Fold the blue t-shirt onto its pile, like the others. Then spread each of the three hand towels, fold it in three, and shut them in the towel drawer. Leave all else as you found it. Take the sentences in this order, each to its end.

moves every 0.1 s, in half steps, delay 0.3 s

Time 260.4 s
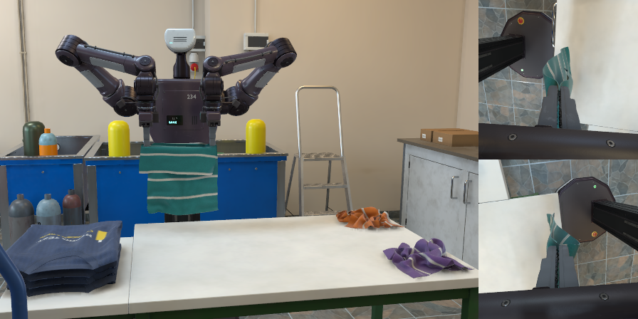C509 R415564707498599514486486598002e346479723 L474564716498599514514514402002e540479744

R497532516 L497532516
R498540512 L500540512
R500542500 L502542500
R503538486 L503538486
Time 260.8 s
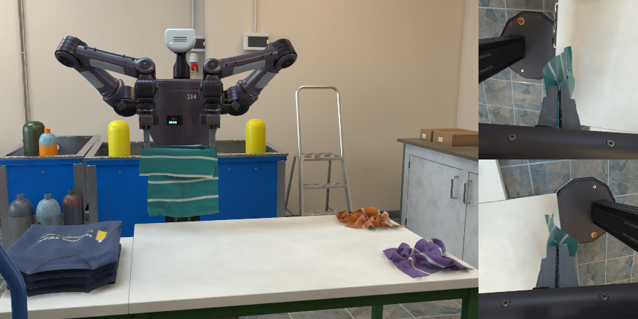C509 R414569709498599514486486598002e345481721 L473569718498599513514514402002e540480742

R505530472 L505532472
R505524462e521504483 L507526464e487506482
R505524462e523504483 L507524462e487506482
R505526464500500500500e523508479 L507524464500500500500e487510480
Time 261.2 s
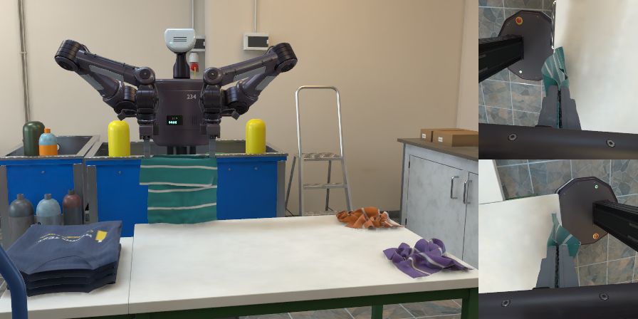C509 R415577706498599514486486598002e347484716 L474577715498599514514514402002e539484738

R505528466 L505528466502500500500e487512476
R505530466502500500500 L505530466
R505530468 L507530468
R505532468 L507532468502500500500
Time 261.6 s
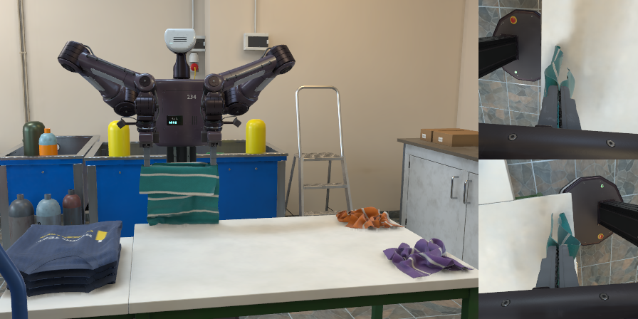C509 R416583698498599514486485598002e352485712 L475583706498599515514515402002e536486733

R505532468502500500500 L505532470
R505532468e521526473 L505532470
R505532470e517534473 L505534468502498500500
R503534470500500500500e519532475 L505534470
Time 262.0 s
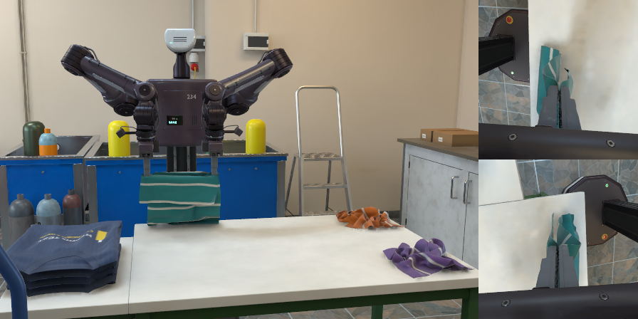C509 R417591690498599517486483598002e357489707 L476591699498599516514517402002e533490728

R503534470502500500500 L505534470502500500500
R505534472 L505534472
R505536474502500502500e523530479 L505536474
R505536474e521542477 L507536474500500500500
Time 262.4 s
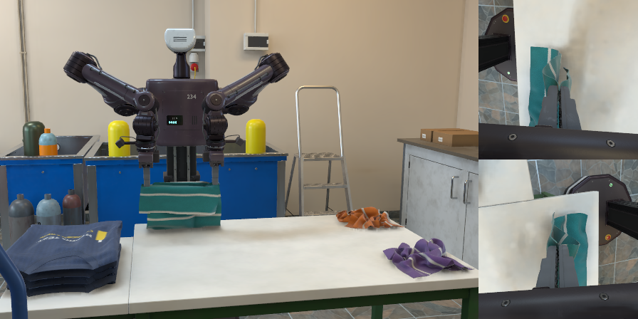C509 R418598683498598518486482597002e360495702 L477598691498598518515518403002e530494723

R505536472502500500500 L505536472502500502500
R503534472 L505534470502500500500
R503534470 L507534470502500500500e481538477
R505530468500500500500e529532483 L505530470e483538479
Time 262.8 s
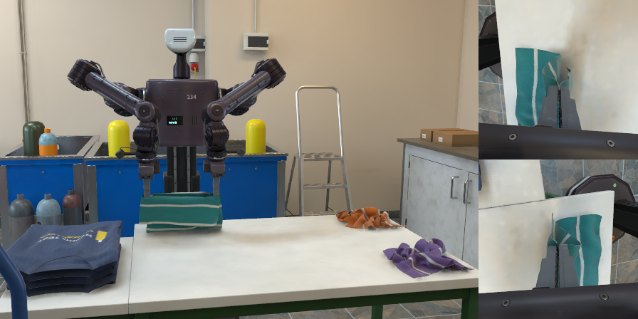C509 R419607676497598520486480597002e365502697 L478607685497598519514520403002e526500719

R505528466e529540483 L505528466e481540479
R505526464e533534485 L507526462e479542479
R505524462 L507526462
R505524462 L507524462
